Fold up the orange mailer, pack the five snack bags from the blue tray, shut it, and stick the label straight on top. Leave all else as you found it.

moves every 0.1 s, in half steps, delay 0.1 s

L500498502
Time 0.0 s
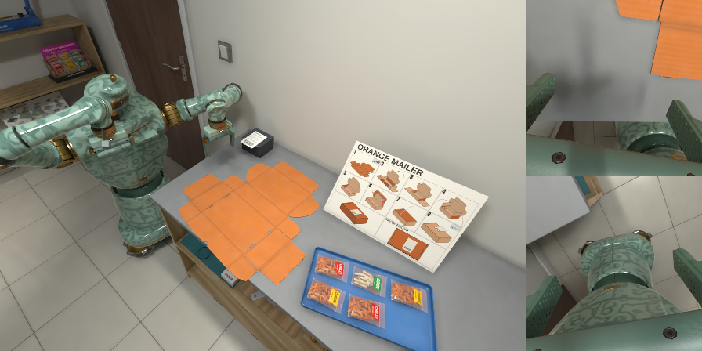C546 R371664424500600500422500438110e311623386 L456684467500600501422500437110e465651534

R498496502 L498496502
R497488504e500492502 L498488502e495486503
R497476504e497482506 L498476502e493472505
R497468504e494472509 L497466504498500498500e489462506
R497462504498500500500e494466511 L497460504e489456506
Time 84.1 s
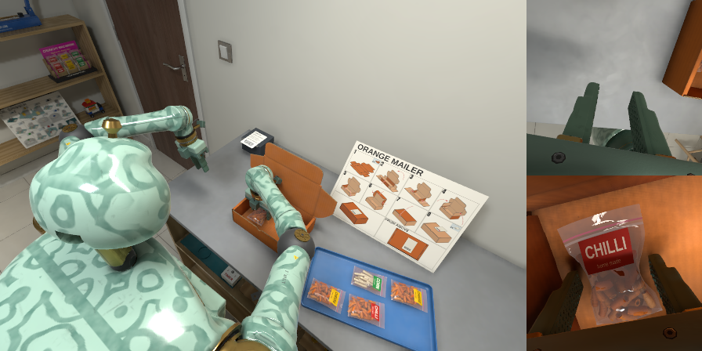C546 R502708401506599508579500438066e522644328 L446669421523597496578479441030e365620400

R503440492
R507404485
R521392465500508500500 L500498498
R542410437500522502500
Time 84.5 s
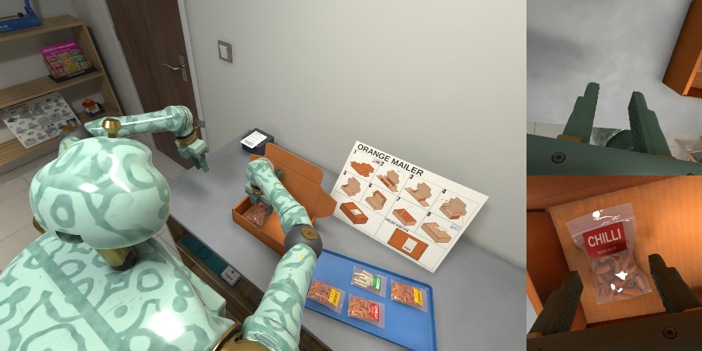C546 R503696400506599509579501438066e527638328 L446669421523597496578479441030e365620400

R561444411497542504500
R574472398497564508500
R577488392496580509500
R577494388498586510500
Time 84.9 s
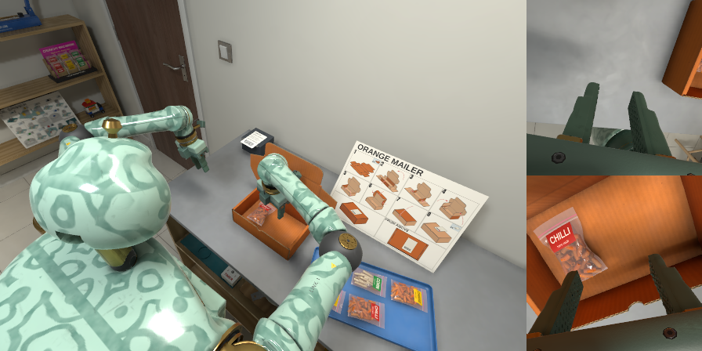C546 R514682383506600508558503419066e547630316 L446669421523597496578479441030e365620400

R577498390497586508500
R577502390495582507500
R577508390495576507500
R577512390495570507500
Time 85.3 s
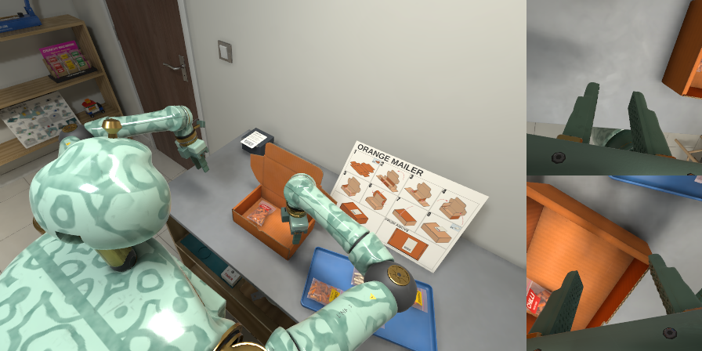C546 R530682361504600505501505400066e564624295 L446669421523597496578479441030e365620400

R571520389495558507500e537482385
R557532386495538505500e527486385
R541536396495520503500e517498397
R528532416
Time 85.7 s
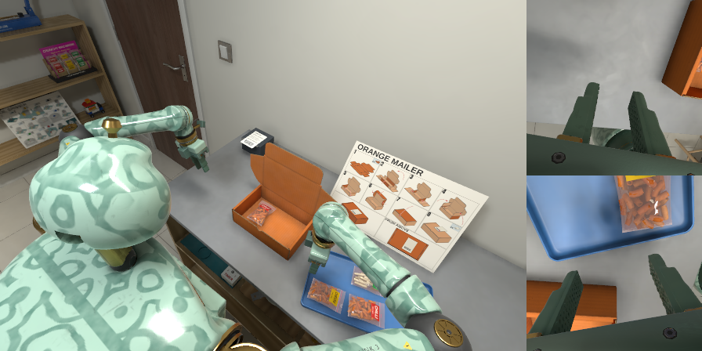C546 R544686338500600502461502408066e572621271 L446669421523597496578479441030e365620400

R514522446
R504510476
R501502494
hold
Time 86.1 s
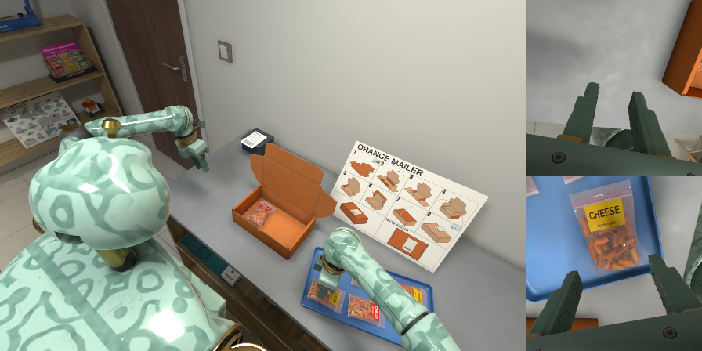C546 R548691325500600501458501409066e573623259 L446669421523597496578479441030e365620400

hold
hold
R513524494500502500507
R526550491500504500500
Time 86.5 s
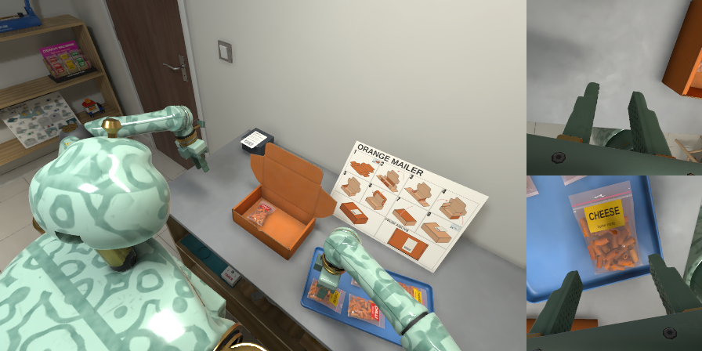C546 R548691325500600500458500409066e573623259 L446669421523597496578479441030e365620400

R524570490
R516572493
R505556497
R500532498
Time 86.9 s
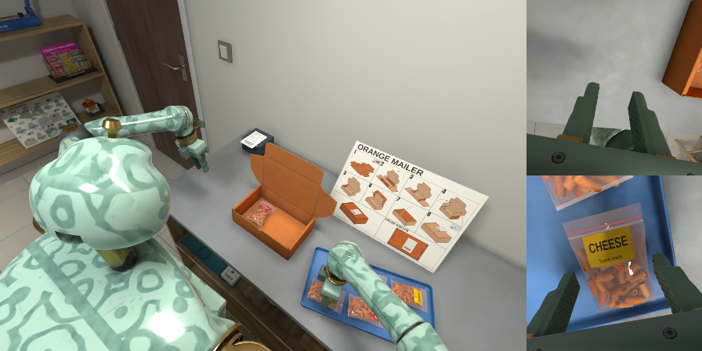C546 R553706324499600500456500410073e573629257 L446669421523597496578479441030e365620400

R498512498
R500504498
R500500500
hold
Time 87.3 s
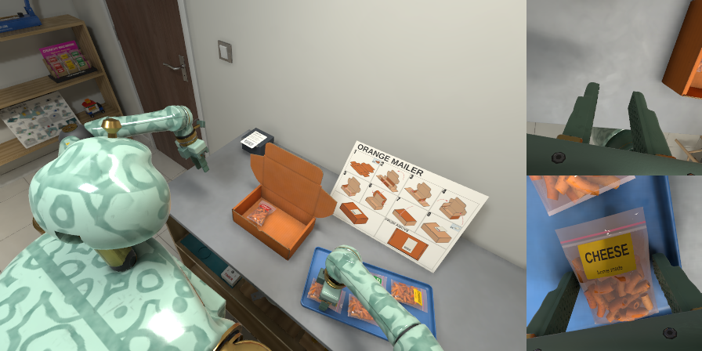C546 R553709324500600500457500410073e572631258 L446669421523597496578479441030e365620400

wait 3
R500498498
hold
hold
R498498500
hold
R500498500500500500470
hold
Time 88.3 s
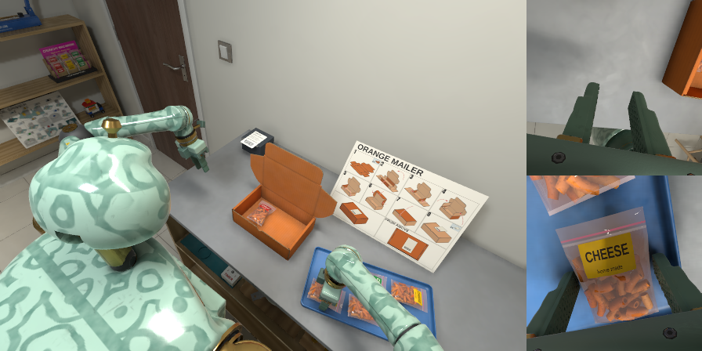C546 R553708324500600500456500410073e572631258 L446669421523597496578479441030e365620400

hold
R498500500500500500497
hold
hold
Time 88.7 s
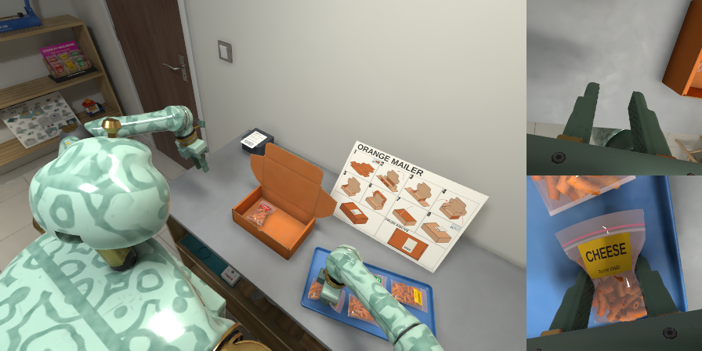C546 R553708324500600500456500410041e572631258 L446669421523597496578479441030e365620400

hold
hold
R500494498
R500488498
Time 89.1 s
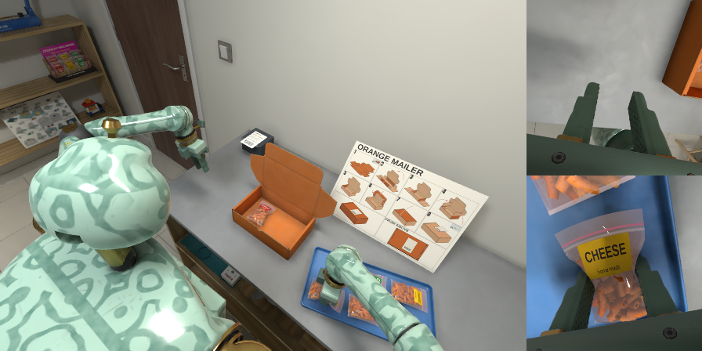C546 R553708324500600500457500410041e572631258 L446669421523597496578479441030e365620400

R500468500
R500442500
R500424498
R500418498
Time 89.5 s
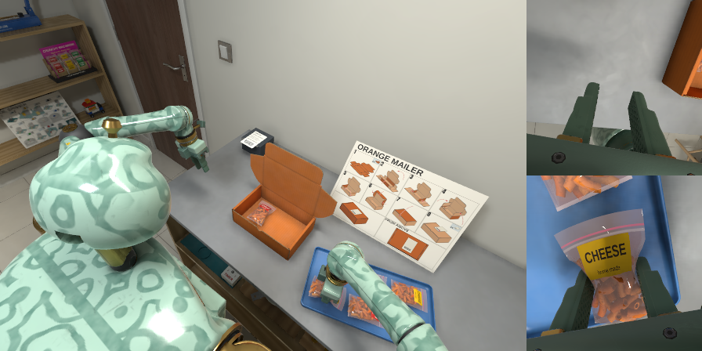C546 R553702324500600500457500410041e573628256 L446669421523597496578479441030e365620400

R498436500
R498468500
hold
hold
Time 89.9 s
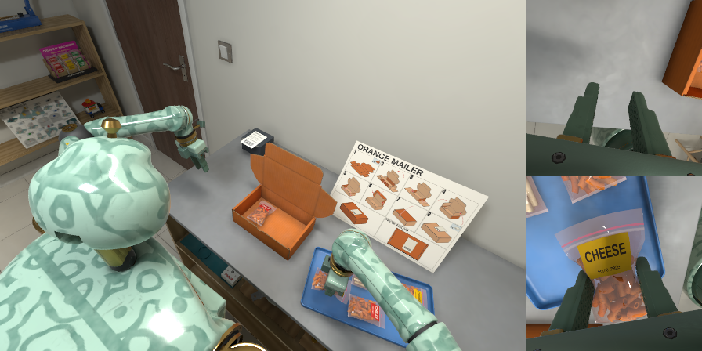C546 R553689324500600501456500410041e573623255 L446669421523597496578479441030e365620400

hold
hold
R483488527500478500500
R465476559500452498500
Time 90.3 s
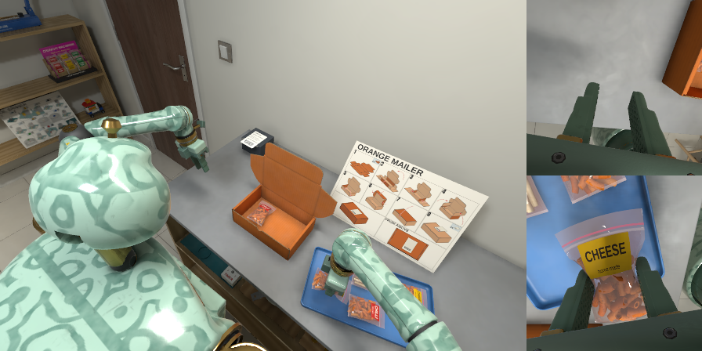C546 R552689324500600500458500409041e573622255 L446669421523597496578479441030e365620400

R447468590503432496500
R438466609505420495500
R432474618505418495500
R431484622505420493500
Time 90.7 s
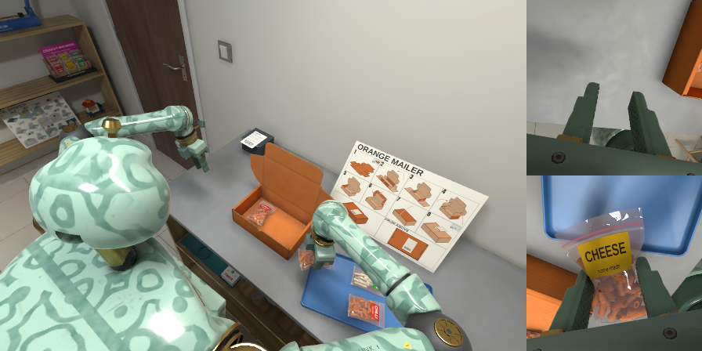C546 R541683344502600502508502400041e572621274 L446669421523597496578479441030e365620400

R431494624505424493500
R429500623503428492500
R429506621503432492500
R430518617505436493500
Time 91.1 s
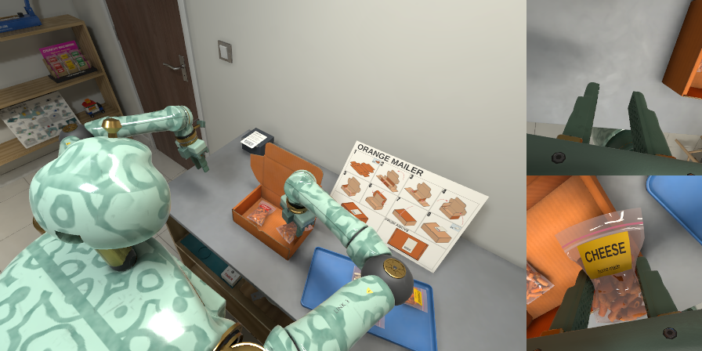C546 R527682370505600505558501419041e561623301 L446669421523597496578479441030e365620400

R439550603505456495500
R453582579503478496500
R473598548502492498500
R490594521
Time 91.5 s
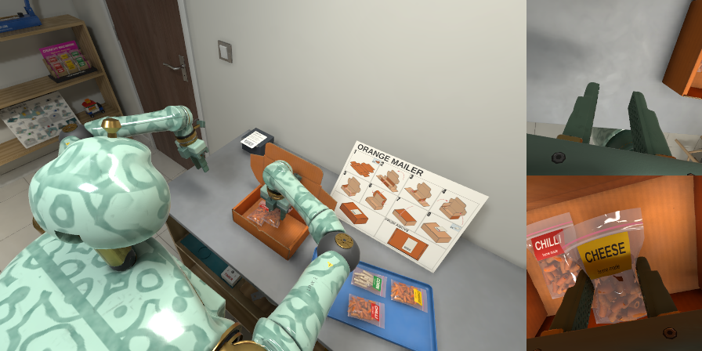C546 R515694389506600507578499438041e543632319 L446669421523597496578479441030e365620400

R499570504
R502544498
R502520498
R502506498502500500500
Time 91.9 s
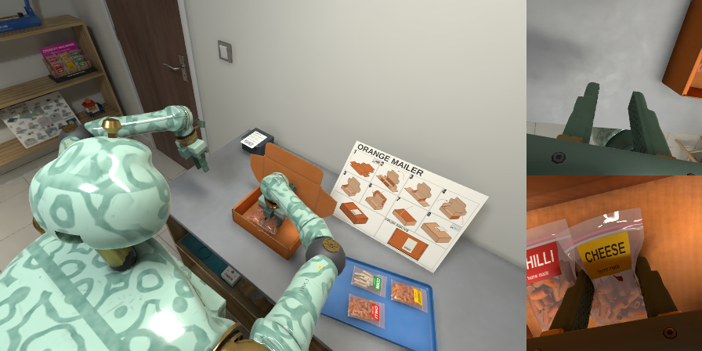C546 R515707391506600508579500438041e538641320 L446669421523597496578479441030e365620400

hold
hold
hold
hold
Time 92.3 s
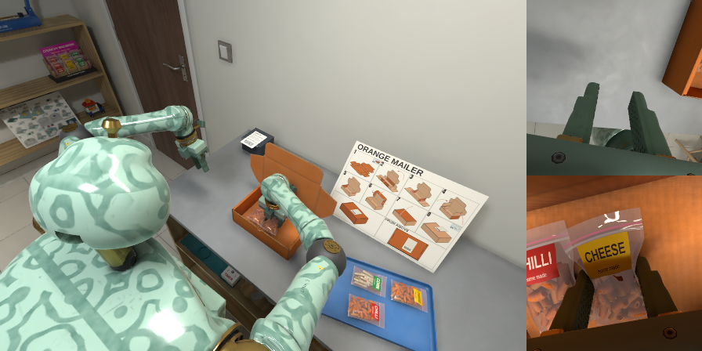C546 R515708391506599508579500438041e538642320 L446669421523597496578479441030e365620400

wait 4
R500498500500500500525
hold
hold
hold
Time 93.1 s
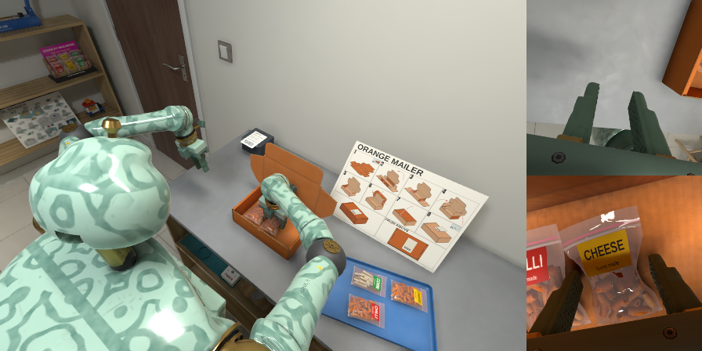C546 R515707391506599508579500438066e538642320 L446669421523597496578479441030e365620400

R498490498
R498470498
R503438492
R507400485
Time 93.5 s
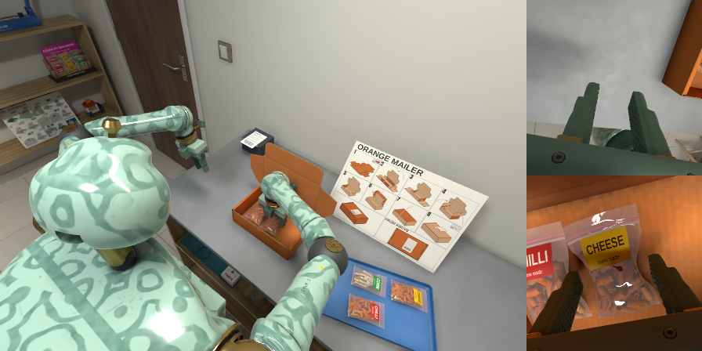C546 R515703391506599508579500438066e539640320 L446669421523597496578479441030e365620400

R525392464500502500500
R552410438498508502500
R578444417497516504500
R592472409495522503500
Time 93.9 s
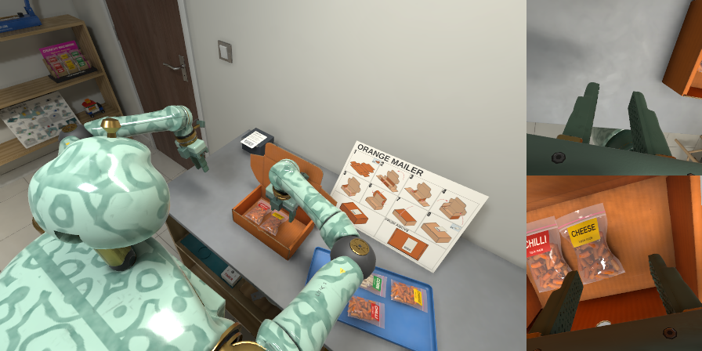C546 R522684381506599509576501435066e549629314 L446669421523597496578479441030e365620400

R598490406495526505500
R602496407495528505500
R606498410495534505500
R609502416495546505500
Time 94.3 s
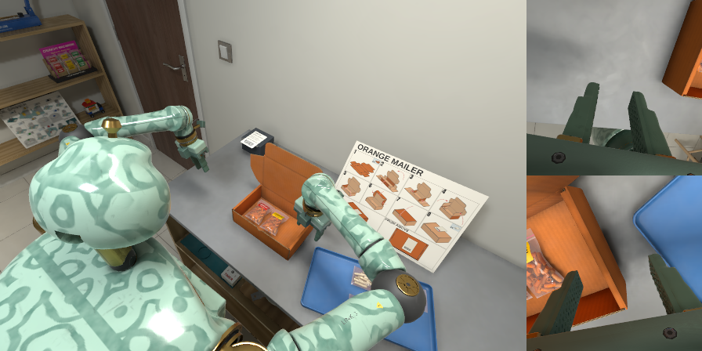C546 R543682362504600506563502422066e564625294 L446669421523597496578479441030e365620400

R612508423495562507500
R614516431493576507500
R611524437495586505500
R606532442497592504500
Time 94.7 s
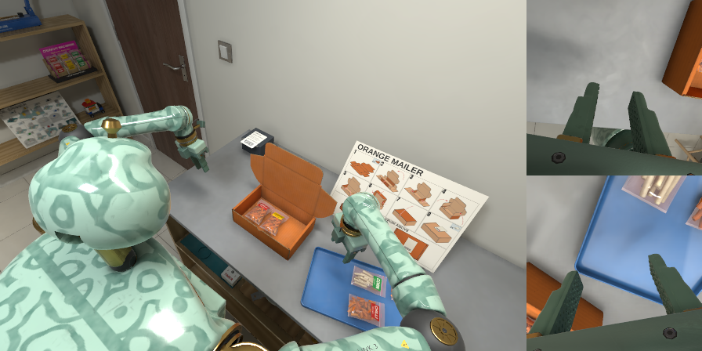C546 R566684347500600501520501402066e571624276 L446669421523597496578479441030e364620400

R590532451498582502500
R568528464498564500500
R541518477500540498500
R518508489
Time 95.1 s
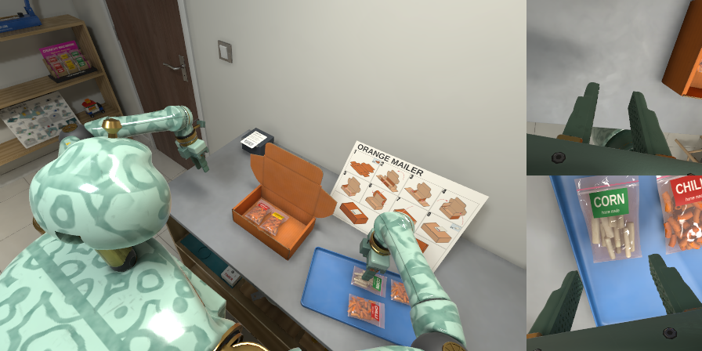C546 R583690337499600500466500406066e573625267 L446669421523597496578479441030e365620400

hold
R498498500500500500500
hold
hold
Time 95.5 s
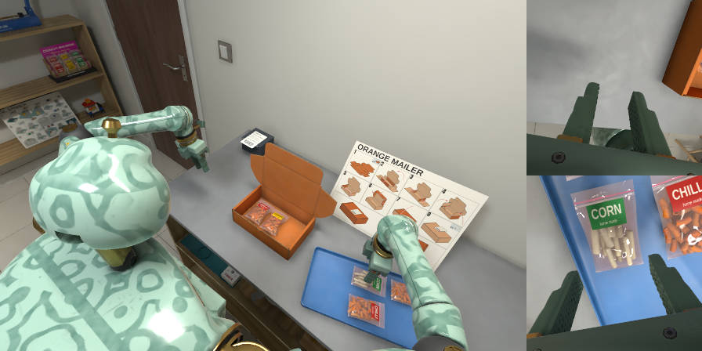C546 R584691337500600501462501407066e573625266 L446669421523597496578479441030e365620400

R514524492500500500507
R525550486500502500500
R523570488
R514572492
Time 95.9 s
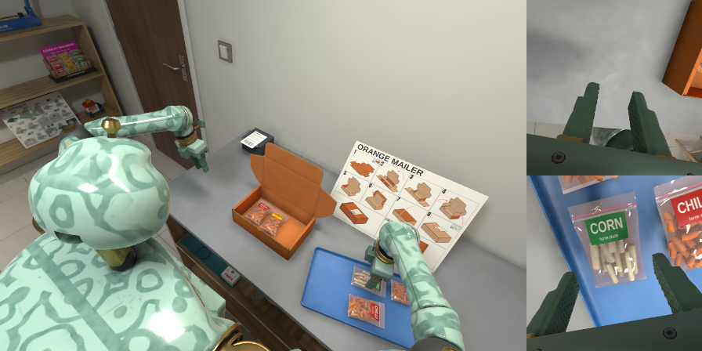C546 R588698335500600500461500408073e573628265 L446669421523597496578479441030e365620400

R505556497
R500532498
R500514500
hold
